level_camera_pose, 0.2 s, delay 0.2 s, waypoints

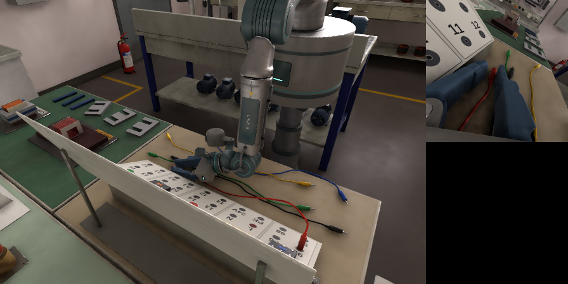R -139 598 668, -88 33 35, 33 -12 94, 20. Camera 1418, -2 60 80, 100 4 0
R465649417412533535533488594020

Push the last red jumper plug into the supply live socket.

R465650417413534535533487594000
